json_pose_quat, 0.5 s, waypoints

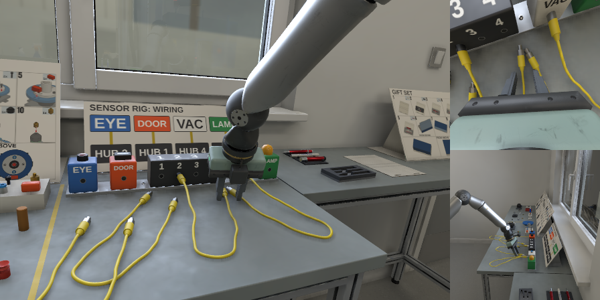R 309 -555 19, -9 -38 -92, -98 22 1, 34. Camera 573 3 296, -39 -88 -27, -92 38 9
{"arm": {"position": [0.309, -0.555, 0.019], "rotation": [0.158, 0.612, -0.765, 0.123], "gripper": 0.034}}

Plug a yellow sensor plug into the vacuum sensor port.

{"arm": {"position": [0.308, -0.558, 0.019], "rotation": [0.157, 0.612, -0.765, 0.123]}}
